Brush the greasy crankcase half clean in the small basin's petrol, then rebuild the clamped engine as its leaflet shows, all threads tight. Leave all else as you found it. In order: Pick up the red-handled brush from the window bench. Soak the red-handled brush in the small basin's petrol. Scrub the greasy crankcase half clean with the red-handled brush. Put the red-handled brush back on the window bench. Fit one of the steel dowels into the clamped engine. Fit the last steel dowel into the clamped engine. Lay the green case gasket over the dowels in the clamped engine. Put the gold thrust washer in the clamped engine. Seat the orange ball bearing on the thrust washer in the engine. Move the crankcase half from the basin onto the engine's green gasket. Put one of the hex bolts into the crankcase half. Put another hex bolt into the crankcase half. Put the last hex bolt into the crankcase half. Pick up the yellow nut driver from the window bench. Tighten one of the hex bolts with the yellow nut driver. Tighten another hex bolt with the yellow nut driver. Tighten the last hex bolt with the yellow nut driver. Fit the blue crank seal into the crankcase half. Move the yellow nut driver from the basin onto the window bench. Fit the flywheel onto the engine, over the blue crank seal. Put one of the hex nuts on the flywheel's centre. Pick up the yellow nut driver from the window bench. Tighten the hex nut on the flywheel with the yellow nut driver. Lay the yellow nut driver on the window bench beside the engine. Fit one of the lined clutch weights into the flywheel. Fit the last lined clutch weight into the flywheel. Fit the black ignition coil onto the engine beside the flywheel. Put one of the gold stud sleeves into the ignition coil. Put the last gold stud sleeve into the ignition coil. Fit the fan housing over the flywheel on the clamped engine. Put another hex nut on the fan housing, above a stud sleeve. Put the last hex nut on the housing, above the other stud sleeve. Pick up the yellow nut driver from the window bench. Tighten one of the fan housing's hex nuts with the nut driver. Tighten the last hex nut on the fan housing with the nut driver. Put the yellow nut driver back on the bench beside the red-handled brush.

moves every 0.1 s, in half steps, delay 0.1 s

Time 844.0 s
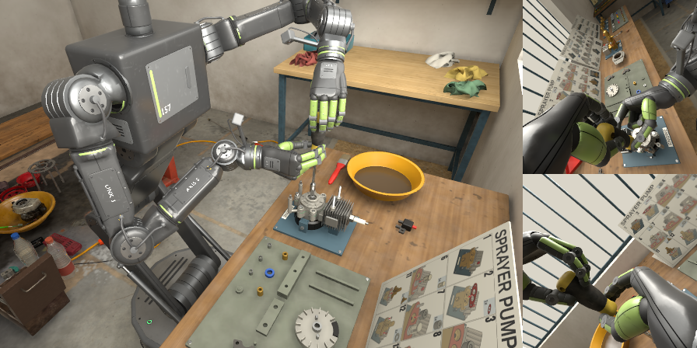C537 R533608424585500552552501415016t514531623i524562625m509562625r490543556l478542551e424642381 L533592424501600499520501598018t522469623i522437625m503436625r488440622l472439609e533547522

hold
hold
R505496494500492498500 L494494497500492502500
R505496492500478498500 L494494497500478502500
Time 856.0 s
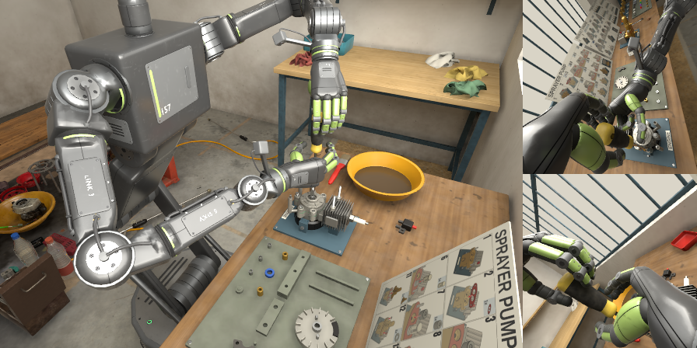C537 R533607424530498595595499470045t515517624i524577625m507577625r490540565l479539558e432613343 L532592424500600499499501600047t515484624i521423625m504423625r488422622l472420610e531543525

R486498462496498500500 L498498500500468500500
R482498442480492502500 L496498500500464500500e488470497
R479498426464486502500 L496498498500468500500
R482496420456482501500 L498498498500468500500
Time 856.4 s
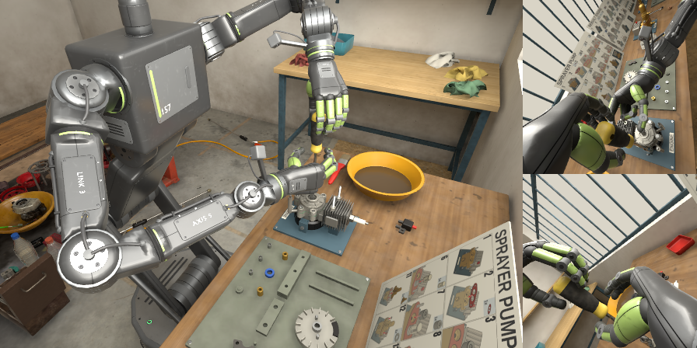C537 R530608417528505596596498473045t515517624i524577625m507577625r490540566l479539560e429605337 L532593424500600499480501598047t515484624i521423625m504423625r488422622l472420610e529538525

R487496430450480499500e506356462 L500498500500468500500
R488496438446478496500 L500498502500466500500
R486498440440476494500 L500498502500464500500
R486498436437474487500 L500498502500462500500
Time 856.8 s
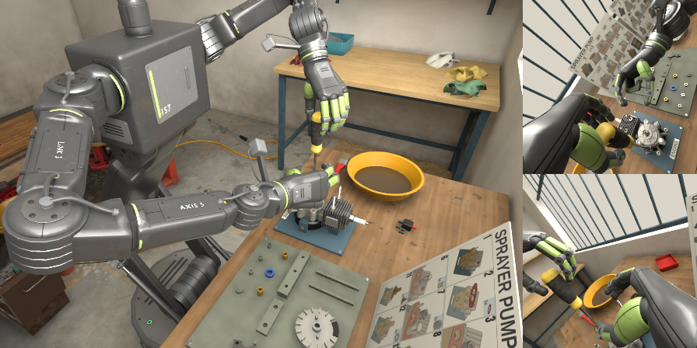C537 R526609401514540591599490489045t515517624i524577625m507577625r490540566l479539560e430574328 L532592424500600499457501590047t515484624i521423625m504423625r488422622l472420610e527534523

R484498436435472483500 L498498500500462500500
R482498438438472480500 L498498500502466500500e493474473
R482500440440474476500e480464500 L498498500502480498500
R482502442443474472500e476482498 L498498502500494498500
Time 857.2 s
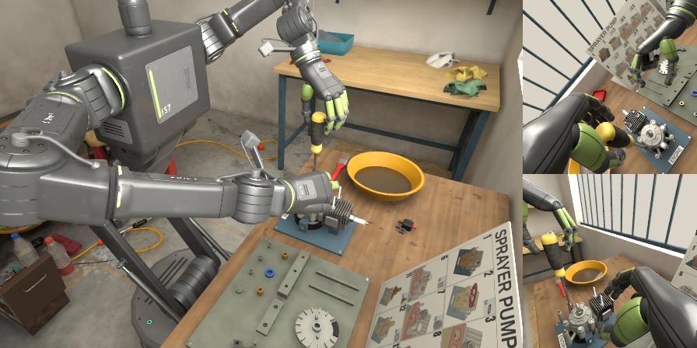C537 R523611386506577564596478517045t515517624i524577625m507577625r490540566l479539560e429556328 L533592424500600499433500575047t515484624i521423625m504423625r488422622l472420610e526529518

R483502448449476471500e472492495
R486502460458480474500
R490500479477490486500
hold
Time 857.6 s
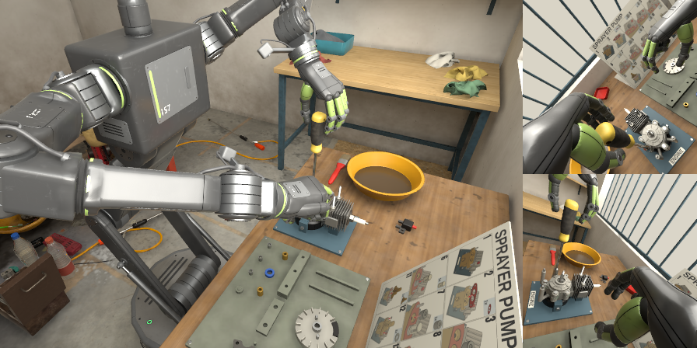C537 R520613373515592535587471540045t515517624i524577625m507577625r490540566l479539560e422553327 L533592424501600500431501573047t515484624i521423625m504423625r488422622l472420610e526528517

hold
R500498502500500500500
L498498502
Lt500495500i500505500m500505500r500505500l501503500
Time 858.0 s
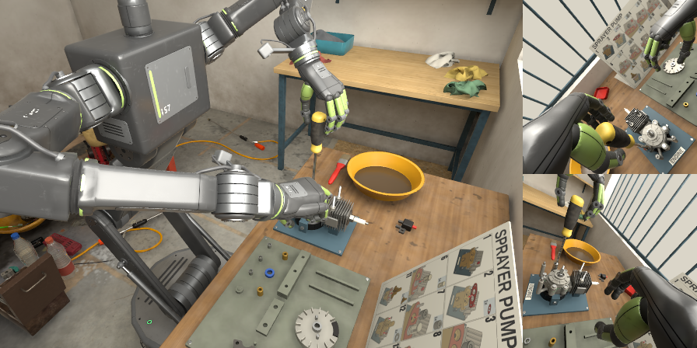C537 R520613371518594530584470544045t515517624i524577625m507577625r490540566l479539560e422553327 L533592424501600500431501573047t515484624i521423625m504423625r488422622l472420610e526528517

hold
Lt500495500i500505500m500505500r500505500l500503500
Lt500496500i500504500m500505500r500505500l500503500
Li500504500m500505500r500505500l500503500
